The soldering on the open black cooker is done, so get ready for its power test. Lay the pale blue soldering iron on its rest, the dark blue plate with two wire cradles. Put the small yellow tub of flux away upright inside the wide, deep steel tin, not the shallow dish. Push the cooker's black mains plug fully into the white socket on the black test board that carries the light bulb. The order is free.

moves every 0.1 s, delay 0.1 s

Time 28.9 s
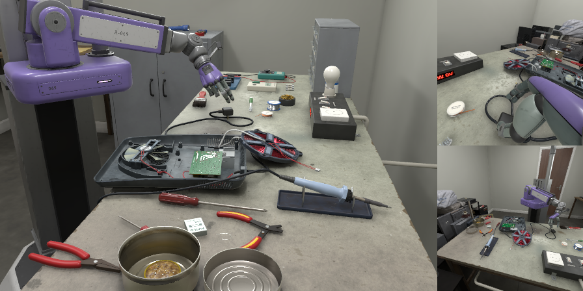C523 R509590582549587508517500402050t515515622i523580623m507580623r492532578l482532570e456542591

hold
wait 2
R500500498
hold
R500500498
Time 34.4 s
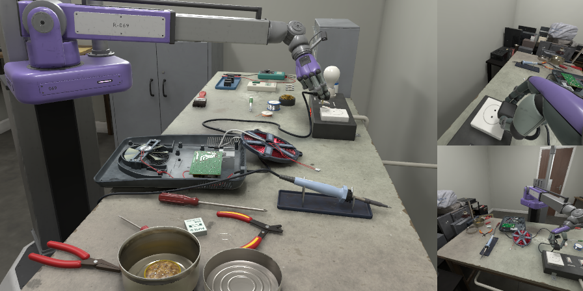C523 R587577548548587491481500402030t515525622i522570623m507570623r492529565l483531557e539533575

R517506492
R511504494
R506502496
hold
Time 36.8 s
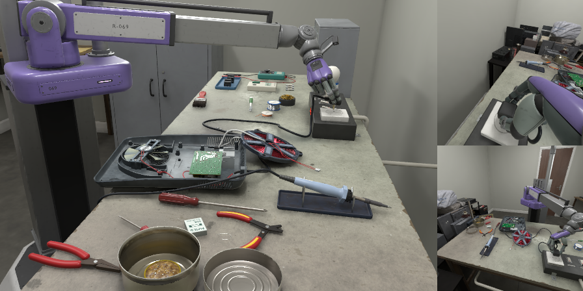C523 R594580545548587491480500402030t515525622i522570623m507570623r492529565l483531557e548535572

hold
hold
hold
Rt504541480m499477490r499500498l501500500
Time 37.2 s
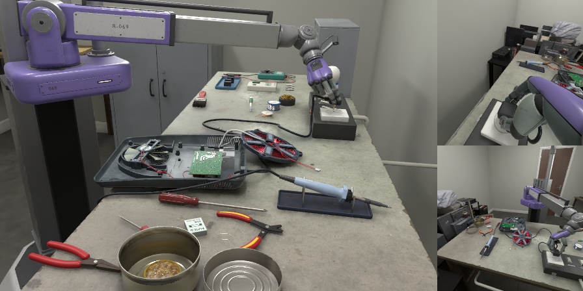C523 R594580545548587491480500402030t515525622i522570623m507570623r492529565l483531557e548535572

hold
hold
hold
hold
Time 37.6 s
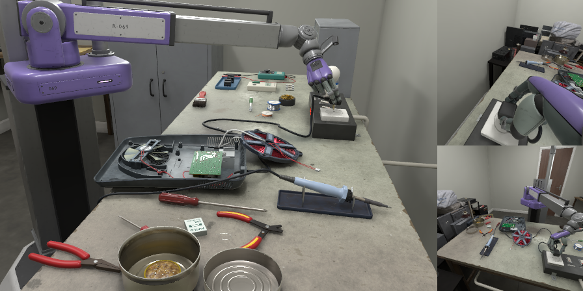C523 R594580545548587491480500402030t514525622i523569623m508570623r492529564l483531556e548535572

hold
hold
Rt507541479i498476493
hold
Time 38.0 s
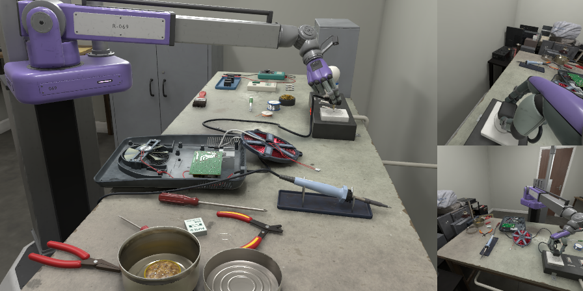C523 R594580545548587491480500402029t513525622i523569623m508570623r492529564l483531556e548535572

hold
hold
hold
hold
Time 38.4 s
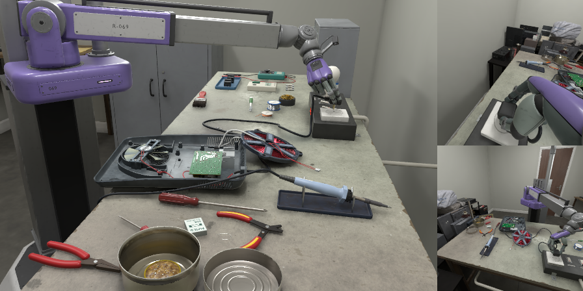C523 R594580545548587491480500402030t514525622i524569623m508570623r492529564l483531556e548535572

hold
hold
R499500500499500498500
R499503500499499494500
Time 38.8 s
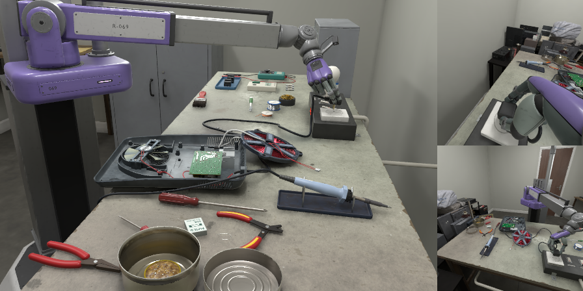C523 R594580545548587491480500402030t514525622i524569623m508570623r492529564l483531556e548535572

R499505501499499492500t508542479i497477493m497476489
R499506500499498493500
R500506500499499495500
R500506499
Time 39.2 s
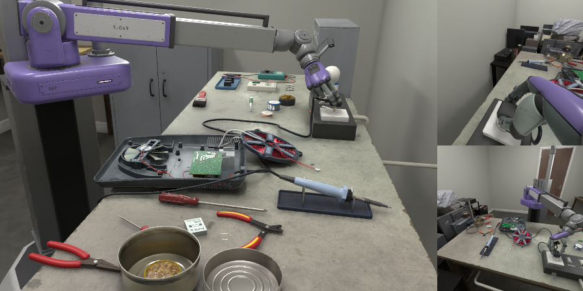C523 R595582545555583490482500402030t517525622i524569623m509569622r492529564l483531556e545539573

R500505500
R499505500
R499506500
R499506500
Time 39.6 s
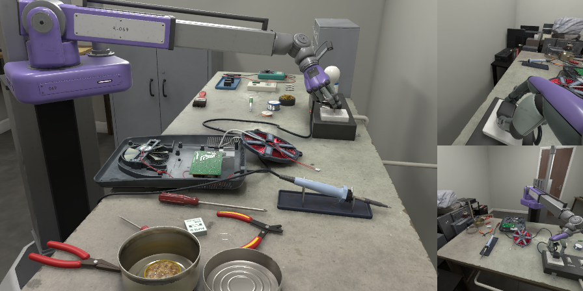C523 R595584545556582490482500402029t517524622i524569623m509569622r492529564l483531556e544541573

R500507500
R500508500
R500510500
R500509500t504542479
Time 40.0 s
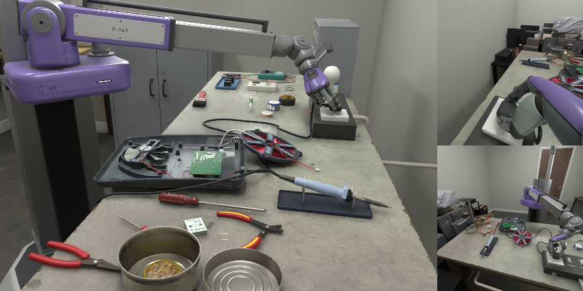C523 R595586545556582490482500402029t517524622i524569623m509569622r492529564l483531556e544543573

R500510500
R500511500
R500512500t503542478i497476493m496479492
R500513499
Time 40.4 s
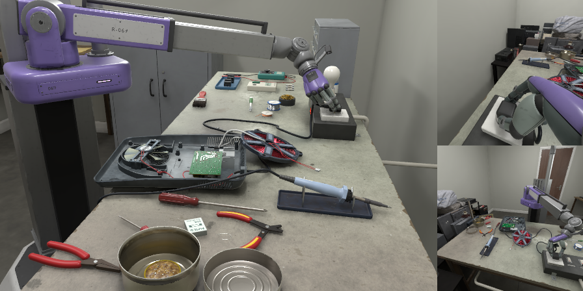C523 R594587545557582490482500402029t518525622i524569623m509569622r492529564l483531556e544545573

R501513499
R501512499
R501513499
R501514499
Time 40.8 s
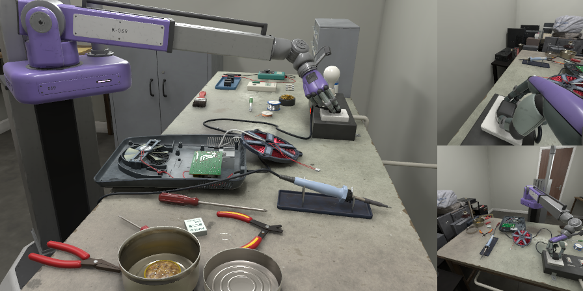C523 R594588545557581490482500402029t518525622i525569623m508569622r492529564l483531556e544546573

R501516499
R501517499
R501500499500500501500
hold
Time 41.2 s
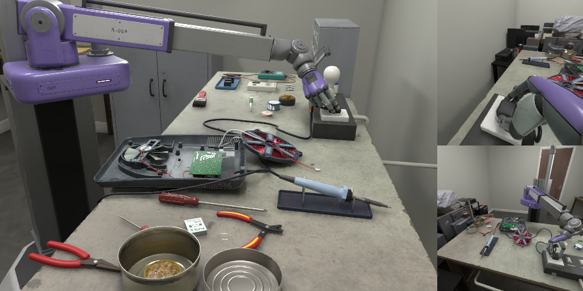C523 R594588545557581489483500402029t519525622i525569623m508569622r492529564l483531556e543547573

hold
hold
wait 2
R501500499501500501500
R501499499
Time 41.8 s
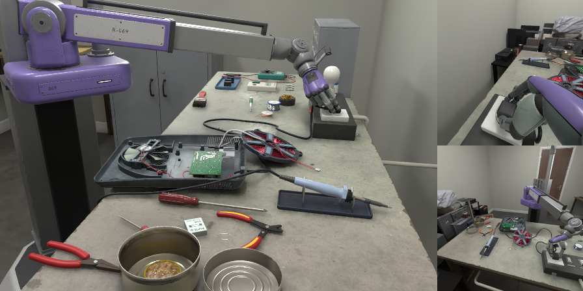C523 R594588545557582489483499402029t517525622i524570623m507569623r492529564l483531556e543545573

R501498499
R500497499
Rt505542478m498477490
hold
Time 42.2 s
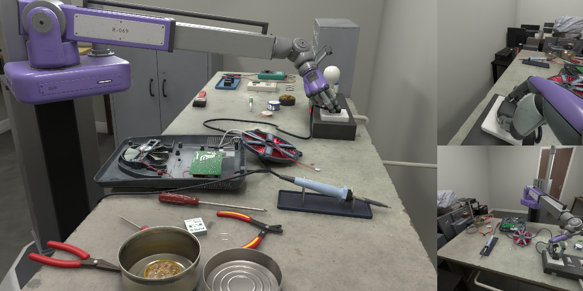C523 R594588545556582490482500402030t516525622i524570623m507570623r492529564l483531556e544545573

hold
Rt503523492i499487497m501488496r500500499
R499499499t501500500i501500500m501500500r500500501l500500501
Ri500501500m501501500r499500500l499500500
Rt500500499r500500499l501500500
Ri500501500m500501500r500500499l501500500
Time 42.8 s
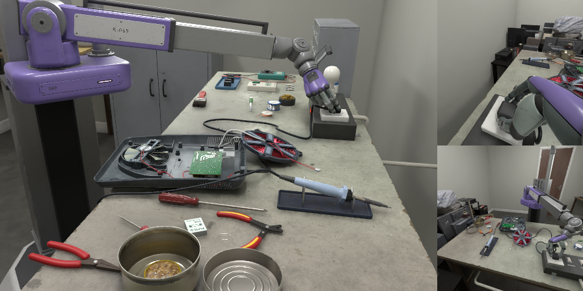C523 R595588545556582490483500402033t516522622i524571623m506571623r492528565l482531557e544544573

Rt500500499i500501500m500501500
Rt500496500i500505500m500505500r500500501l500500501
Rt500493501i500506500m500508500r500501505l500499505
Rt499495501m500506500r500501506l500500509
Rt499498501i500502500m500502500l500500506
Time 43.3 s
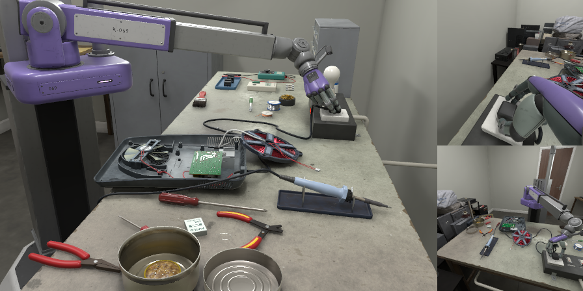C523 R595588545556582490483500402042t516519622i524576623m506576623r492529566l483531558e544544573

Rt499501500m500499500r499502505l500502509
R500496500r499502505
R500492500i500499500r500501503
R498483500t500501500r500500502
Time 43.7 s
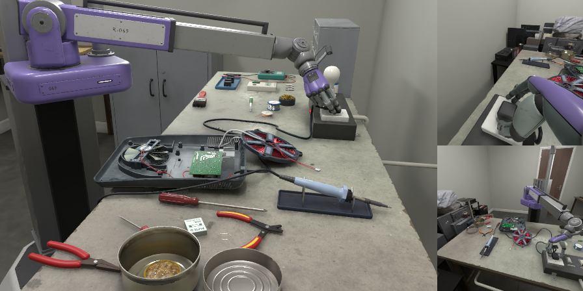C523 R595587545556582490483500402046t515517622i524578623m506578623r491531575l482531567e544544573

R496475499500501499500r500500502l500501502
R492467499500501496500
R486462499499500493500
R477460499498500490500
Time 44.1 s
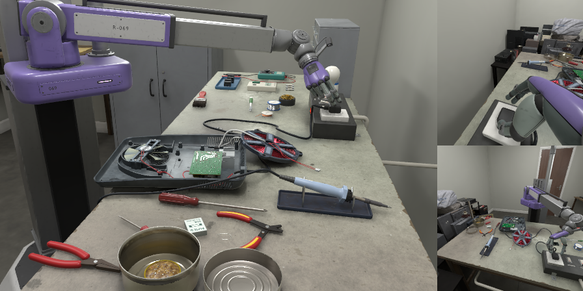C523 R594579545557581490482500402044t515518622i524577623m506578623r492531578l482532570e542538573

R470463499498500487500
R468467499498500485500
R469471499498500485500
R475477498498500488500
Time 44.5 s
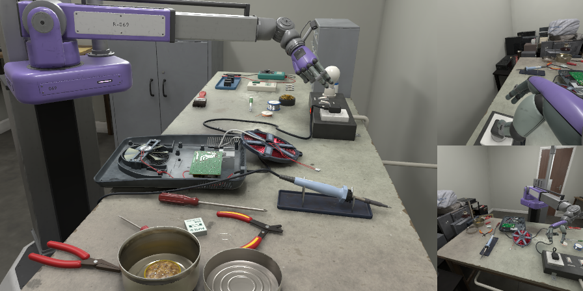C523 R584565545569571488482500402044t515518622i524577623m506578623r491531578l482532570e527530573

R482484498499500491500
R490491499499500495500
hold
R499498500
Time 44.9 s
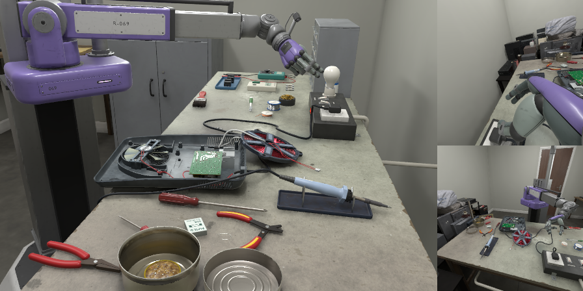C523 R577558545578562487482501402044t515518622i524577623m506578623r491531578l482532570e516528573

hold
hold
hold
hold
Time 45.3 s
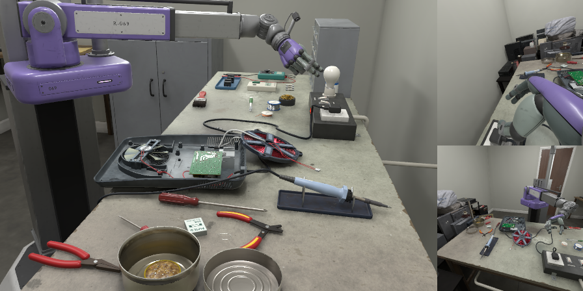C523 R577558545578561486482500402044t515518622i524577623m506578623r491531578l482532570e516528573

hold
hold
hold
hold
